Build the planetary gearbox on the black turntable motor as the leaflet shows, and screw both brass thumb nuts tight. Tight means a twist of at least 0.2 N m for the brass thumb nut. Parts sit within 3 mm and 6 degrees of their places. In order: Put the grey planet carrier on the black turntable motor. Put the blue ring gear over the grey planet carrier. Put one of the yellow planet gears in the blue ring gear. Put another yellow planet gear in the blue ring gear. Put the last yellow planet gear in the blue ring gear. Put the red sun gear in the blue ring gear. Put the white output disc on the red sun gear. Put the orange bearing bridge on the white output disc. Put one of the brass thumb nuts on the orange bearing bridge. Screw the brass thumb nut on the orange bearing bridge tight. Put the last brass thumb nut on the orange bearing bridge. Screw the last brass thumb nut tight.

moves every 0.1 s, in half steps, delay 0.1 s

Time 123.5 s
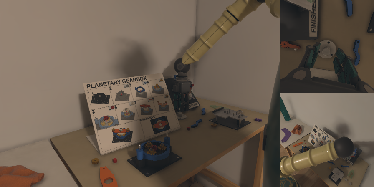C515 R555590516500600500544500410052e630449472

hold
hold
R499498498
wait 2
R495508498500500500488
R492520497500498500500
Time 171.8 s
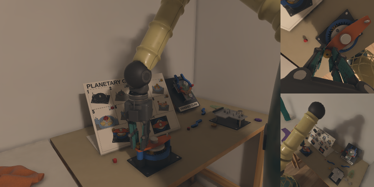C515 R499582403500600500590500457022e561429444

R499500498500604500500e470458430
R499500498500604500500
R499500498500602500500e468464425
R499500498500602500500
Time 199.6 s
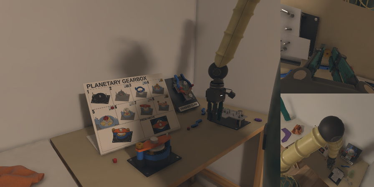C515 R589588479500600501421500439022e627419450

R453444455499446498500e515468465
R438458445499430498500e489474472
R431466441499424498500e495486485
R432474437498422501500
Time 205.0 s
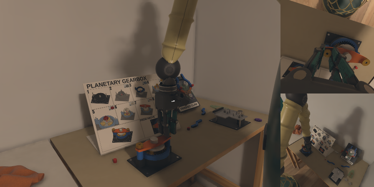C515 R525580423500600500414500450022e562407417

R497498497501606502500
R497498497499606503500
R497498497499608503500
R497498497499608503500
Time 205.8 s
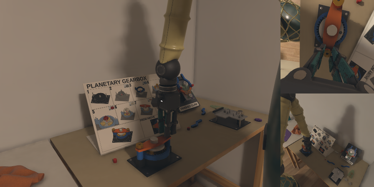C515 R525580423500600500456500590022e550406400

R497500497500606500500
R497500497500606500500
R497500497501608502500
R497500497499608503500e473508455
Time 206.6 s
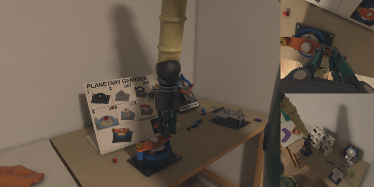C515 R525580423500600501582499558022e538409382

hold
R499500498500500500500
hold
hold
hold
R500500500500500500500
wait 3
R500500500500500500515
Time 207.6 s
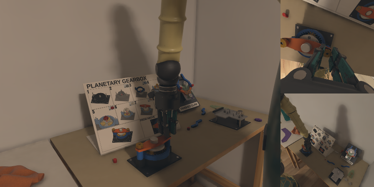C515 R525580423500600500582499557022e537410382

R500500500500500500510
hold
hold
hold
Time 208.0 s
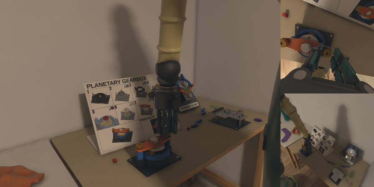C515 R525580423500600500582500557032e537410382

R499500498500470500500
R497500497500424500500
R497500499500398500500
R500500500500392500500
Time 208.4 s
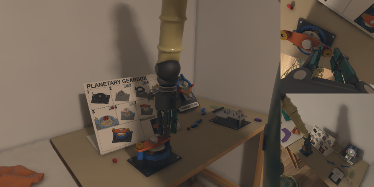C515 R525580423500600500556500583032e542408389

R500498500502394499500
R499498498502394499500e527494540
R499500498501394497500
R500502500499394498500
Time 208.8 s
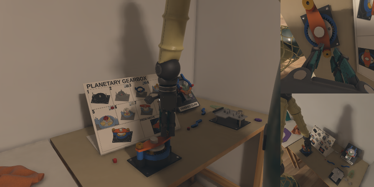C515 R525580423500600501486499599032e547407396

R500500500499394498500
R502500499500394500500
R502500499502394499500e528500538
R500500500502394499500
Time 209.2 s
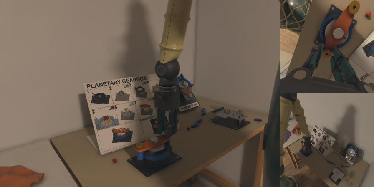C515 R525580423500600500418500557032e552406403

R498500501500394500500
R500500500499394498500
R500500500501394497500
R500500500502394499500
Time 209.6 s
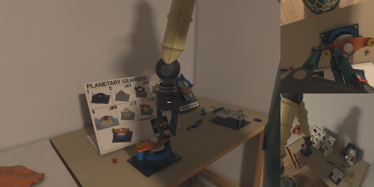C515 R525580423500600500402500478032e558407412

R499500498502394499500
R502500499502392499500e538512555
R500500500499394498500
R500500500499394498500
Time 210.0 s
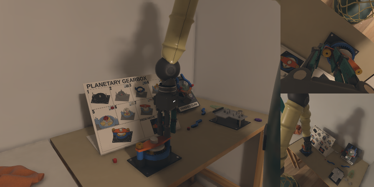C515 R525580422500600500460500408032e568410426

R500500500502394499500
R499500498502394499500
R499500498500394500500e556538574
R501500502500394500500
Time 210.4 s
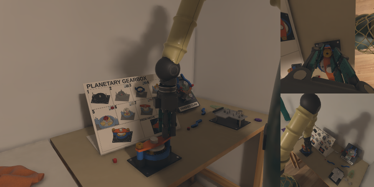C515 R525580422500600501530501405032e576414437

R501500502501394497500e549542563
R499500498501394497500
R499500498500394500500
R502500499500396500500e535536543
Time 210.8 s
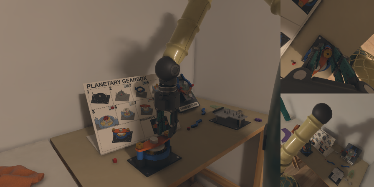C515 R525580423500600500594500467032e589425453

R500500500500420500500
R499500498500464500500
hold
R499500498500500500500
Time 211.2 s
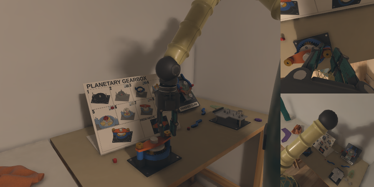C515 R525580423500600500599500512032e593429457

hold
hold
R499498498500500500468
R499498498
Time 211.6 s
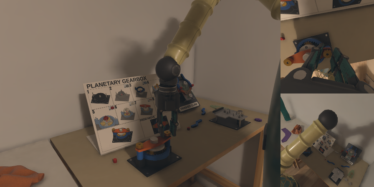C515 R525581423500600500599500513032e593429457

hold
hold
R497500499500524500500
R497500499501566502500e481480478
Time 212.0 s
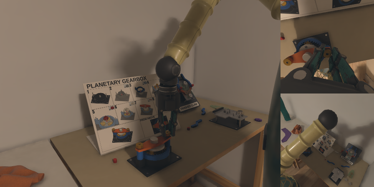C515 R525580423500600500599500510022e592428456

R497500499501594502500
R497500499500602500500
R497500499501604502500e462464451
R497500499501604502500
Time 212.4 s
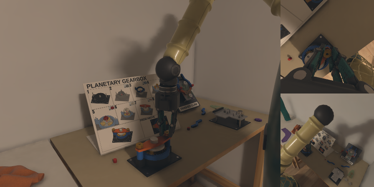C515 R525580423500600500588500453022e587423451

R497500499499604503500
R497500499501604502500
R497500499500604500500
R497500499500604500500
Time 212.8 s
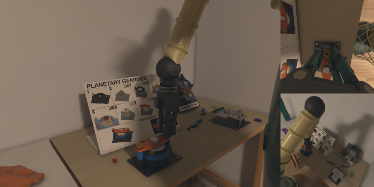C515 R525581423500600500528500404022e577415438

R497500499501604502500e445472428
R497500499501604502500
R497500499500604500500
R497500499500604500500
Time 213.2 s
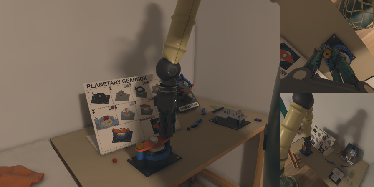C515 R525581423500600500443500418022e564409421

R497500499501602502500
R497500499501602502500
R497500499501604502500
R497500499501604502500
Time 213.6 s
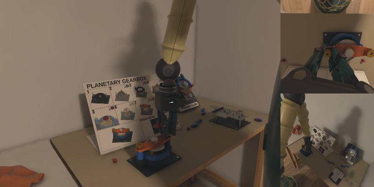C515 R525581423500600500401500483022e556407410

R497500499501602502500e480498470
R497500497499602503500
R497500499499604503500
R497500497501604502500
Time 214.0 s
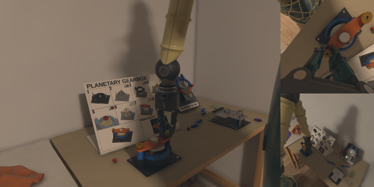C515 R525581423500600500413500550022e553407406

R497500497501604502500
R497500497501604502500
R497500497499602503500
R497500497499602503500
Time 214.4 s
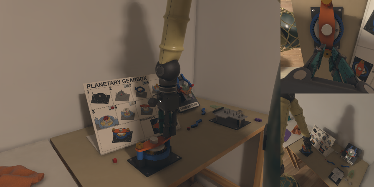C515 R525581423500600500475500597022e547407398

R497500497500604500500e474504463
R497500497500604500500
R497500497499602503500
R497500497499602503500
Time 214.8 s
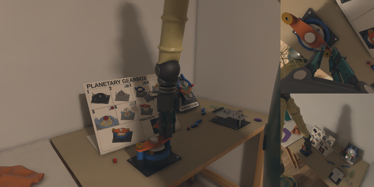C515 R525581423501600500551499586022e542408390

R497500497501580502500
R497500497500538500500
hold
hold
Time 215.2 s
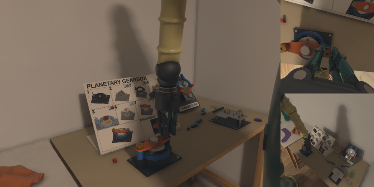C515 R525581423500600501589499546022e536410382

R500500500500500500500
hold
hold
hold
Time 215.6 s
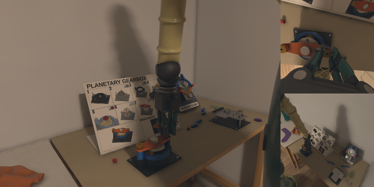C515 R525581423500600501589500546022e536410382

R499500498500500500515
R499500498500500500510
R500500500
hold
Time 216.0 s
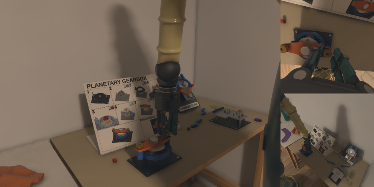C515 R525581423500600501589499545032e536410382

R500500500500496500500
R499500498500462500500
R497498497500420500500
R497498499500398500500
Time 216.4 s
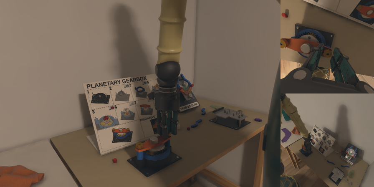C515 R525581423500600500571500570032e539409386

R500500500500394500500
R500500500502394499500
R500500500502392499500e528494542
R499498498501392497500
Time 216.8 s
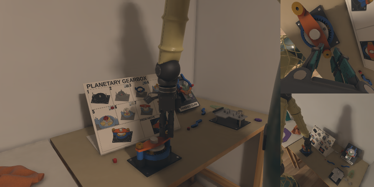C515 R525581423500600501507499600032e545407394

R500500500499394498500
R500500500499394498500
R500500500500394500500
R500498500502394499500e527500536
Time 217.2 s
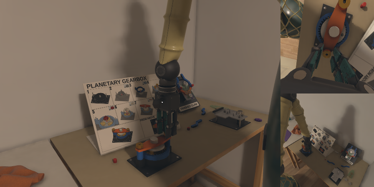C515 R525581423500600500431500572032e550407402

R502498499502394499500
R502500499502394499500
R500500500499394498500
R499500498501394497500
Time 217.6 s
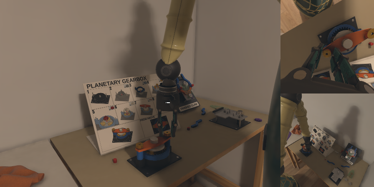C515 R525581423500600500400500498032e556407409

R500500500502394499500
R500500500500394500500
R500500500499394498500e543512560
R500500500501394497500e543516561
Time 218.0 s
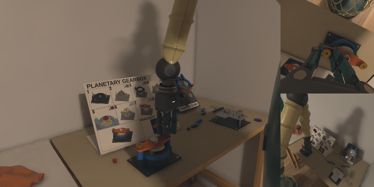C515 R525581422500600500434500425032e562408418

R500500500502394499500
R500498500502394499500
R500498500500394500500e556532575
R500500500499394498500e558540579
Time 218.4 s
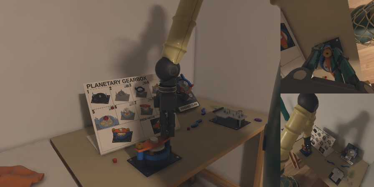C515 R525580423500600501511500401032e573412432

R500502500502394499500e552542571
R499500498502394499500
R499498498499394498500
R500500500499392498500e538540551
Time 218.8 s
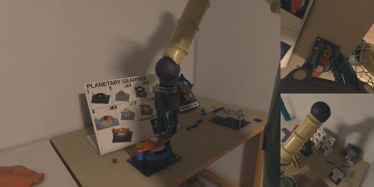C515 R525580422500600500580500440032e585421448

R502502499500396500500e533538544
R501500497500430500500
R499498498
R499498498502496499500
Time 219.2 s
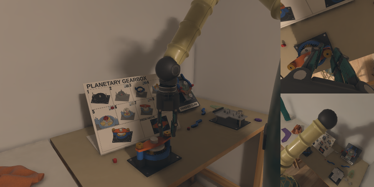C515 R525580423500600500600500498032e592429457

R500500500
R500500500500500500467
hold
hold
